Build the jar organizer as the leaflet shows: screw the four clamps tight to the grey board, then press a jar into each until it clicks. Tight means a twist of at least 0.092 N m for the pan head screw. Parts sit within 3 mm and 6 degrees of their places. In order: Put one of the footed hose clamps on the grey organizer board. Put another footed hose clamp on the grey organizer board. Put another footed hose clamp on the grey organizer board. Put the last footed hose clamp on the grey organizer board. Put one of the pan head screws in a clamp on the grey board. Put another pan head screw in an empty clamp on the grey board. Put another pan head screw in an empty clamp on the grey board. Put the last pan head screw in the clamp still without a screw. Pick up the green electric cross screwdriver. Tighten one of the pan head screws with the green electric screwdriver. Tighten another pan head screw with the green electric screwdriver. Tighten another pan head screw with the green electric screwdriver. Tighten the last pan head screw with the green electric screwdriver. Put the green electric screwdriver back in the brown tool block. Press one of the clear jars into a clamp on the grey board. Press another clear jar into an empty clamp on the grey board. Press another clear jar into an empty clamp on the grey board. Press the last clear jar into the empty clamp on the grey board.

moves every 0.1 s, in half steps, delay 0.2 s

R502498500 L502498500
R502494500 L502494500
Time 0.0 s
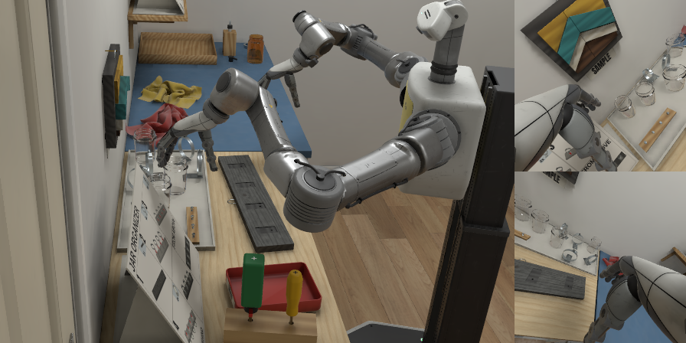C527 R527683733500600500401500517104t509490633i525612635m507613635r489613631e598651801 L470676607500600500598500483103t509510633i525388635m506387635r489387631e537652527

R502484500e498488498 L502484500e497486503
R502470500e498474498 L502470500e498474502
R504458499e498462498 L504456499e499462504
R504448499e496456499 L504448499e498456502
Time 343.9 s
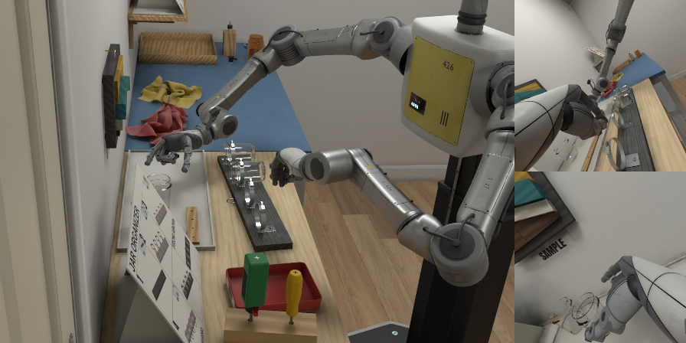C527 R448709667480538410402500522062t510498634i516605635m507547580r489543571e535645755 L530700620477589539545545423000t520445631i524437636m506452632r489445631e614676519

L506594480t502480489
L503574487t502480489
L505552493500500500500t502480489
L503528497t502480489
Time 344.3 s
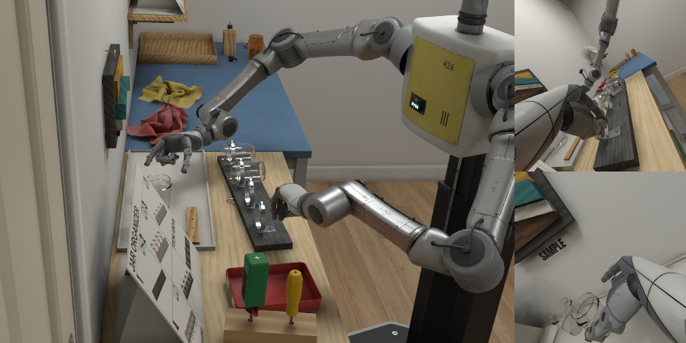C527 R448709667479537410403500522062t510498634i516605635m507547580r489543571e535645755 L531720616477588541543547423000t520445631i524437636m506452632r489445631e618678519

Lt502480489
Lt502480489
Lt502480489
Lt502480489
Lt502480489
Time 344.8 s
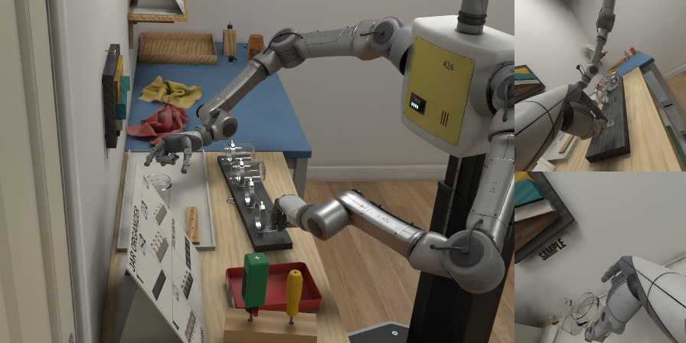C527 R448709667479537410403500522062t510498634i516605635m507547580r489543571e535645755 L531724616477589541543547423000t520445631i524437636m506452632r489445631e618679519

R503496497 Lt502480489
L504498499t502480489
Lt502480489
Lt502480489
Lt502480489
Lt502480489
R503498493 Lt502480489
R500504480 Lt502480489
R497510466 Lt502480489
R493512459 Lt502480489
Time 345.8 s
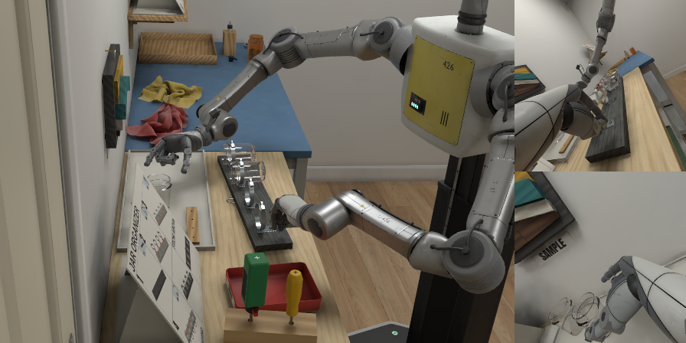C527 R448710665479537410403500522062t510498634i516605635m507547580r489543571e535647754 L531724616477589541543547423000t520445631i524437636m506452632r489445631e618679519

R493512459498502502500 Lt502480489
R494512464 Lt502480489
R498510472 Lt502480489
R497504478 Lt502480489
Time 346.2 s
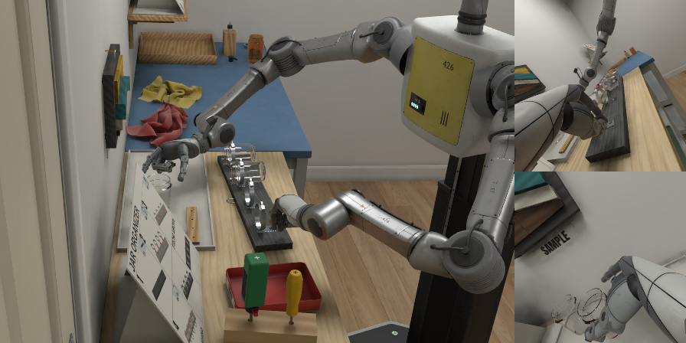C527 R446713657479537409403499523062t510498634i516605635m507547580r489543571e534654749 L531724615477589541543546423000t520445631i524437636m506452632r489445631e618679519

R501504484 Lt502480489
R502500491 Lt502480489
Lt502480489
Lt502480489
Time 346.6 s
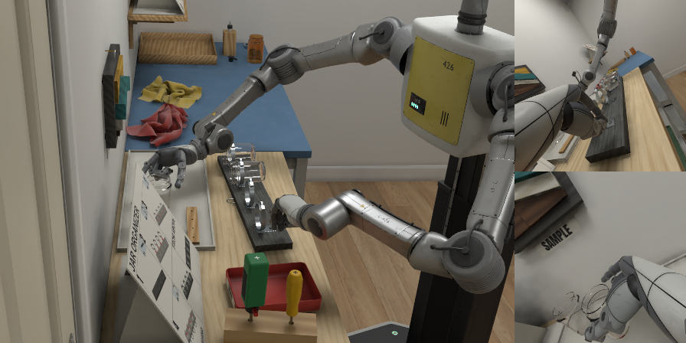C527 R445715654478537410403499523062t510498634i516605635m507547580r489543571e533657746 L531724616477589541543547423000t520445631i524437636m506452632r489445631e618679519

Rt500501500i500499500 Lt502480489
Rt501504500i500496500 Lt502480489
Rt501504500i500495500 Lt502480489
Rt501504500i500495500 Lt502480489
Rt501505500i500495500 Lt502480489
Ri500495500 Lt502480489
Rt501505500i500495500 Lt502480489
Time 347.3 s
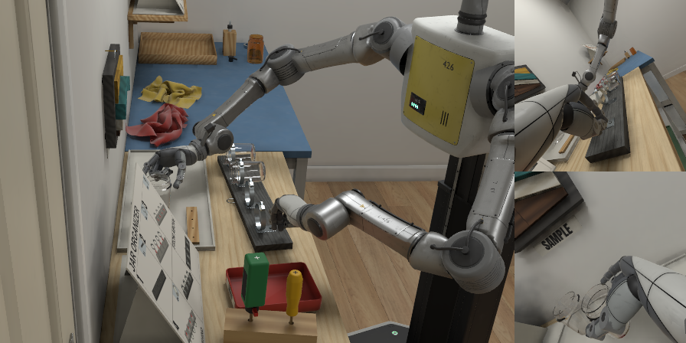C527 R445715654478537410403499523052t511504634i516597636m507547580r489543571e533657746 L531724616477589541543547423000t520445631i524437636m506452632r489445631e618679519

Rt501505500i500495500 Lt502480489
Rt501505500i500495500 Lt502480489
Rt501504500i500495500 Lt502480489
Rt500499500i500495500 Lt502480489
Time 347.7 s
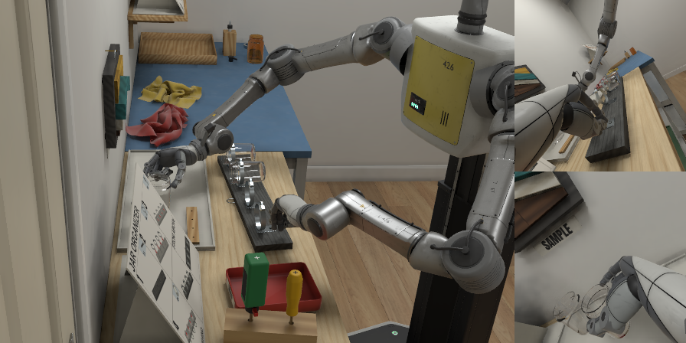C527 R445715654478537410403499523044t512509634i516591635m507547580r489543571e533657746 L531724616477589541543547423000t520445631i524437636m506452632r489445631e618679519

Rt500508500i500492500 Lt502480489
Rt501521498i501481498m500500497r500500497 Lt502480489
Rt502533495i502472495 Lt502480489
Rt502532495i503472495m500500496r500500497 Lt502480489
Rt502532494i503470493m500500497r500500497 Lt502480489
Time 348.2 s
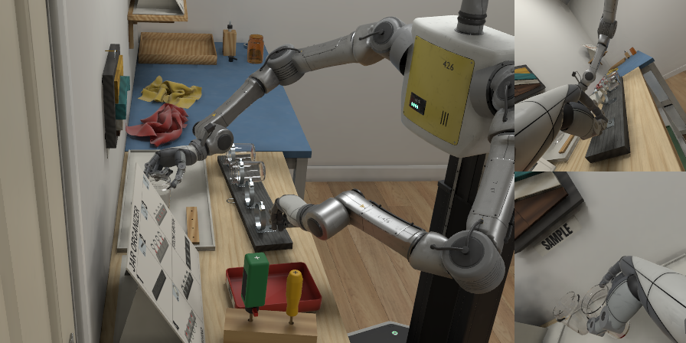C527 R445714654478536409403499523040t512511634i516588635m507547578r489543569e533656746 L531724616477589541543547423000t520445631i524437636m506452632r489445631e618679519

Rt502532494m500500497r500500497 Lt502480489
R502496500t502532494m500500497r500500497 Lt502480489
R502494500t502532494i504470494m500500497r500501497 Lt502480489
R502486498t502532494m500500497r500501497 Lt502480489
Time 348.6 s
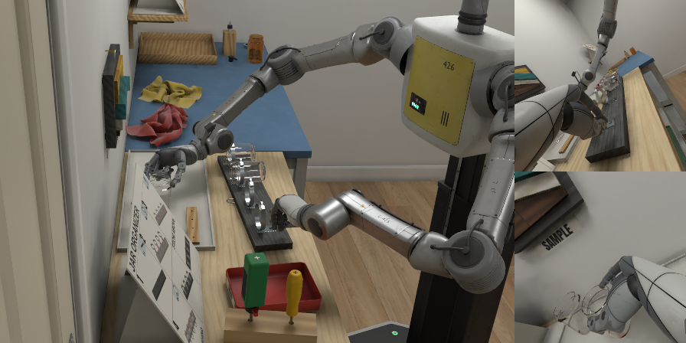C527 R445714654479537409403500523038t512512634i516587635m507547574r489543566e533656746 L531724616477589541543547423000t520445631i524437636m506452632r489445631e618679519

R503478497t502532494m500500497r500501497 Lt502480489
R504472499t502532494m500500497 Lt502480489
R506472501t502532494m500501497r500501498 Lt502480489
R504476499t502532494 Lt502480489
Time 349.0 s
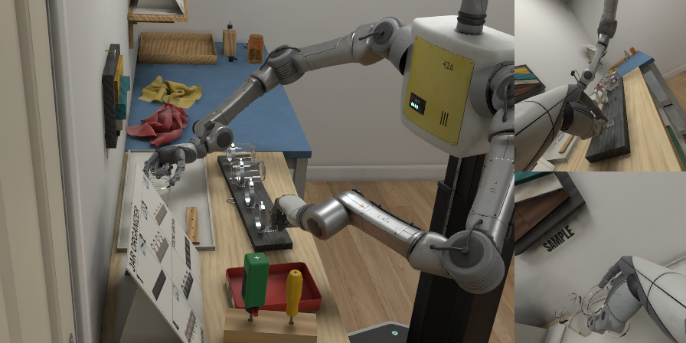C527 R445712654478537410403500523038t512512634i517587635m507547570r489545562e534656748 L531724616477589541543547423000t520445631i524437636m506452632r489445631e618679519

Rt502532494r500502499 Lt502480489
Rt502532494 Lt502480489
Rt502532494 Lt502480489
Rt502532494 Lt502480489
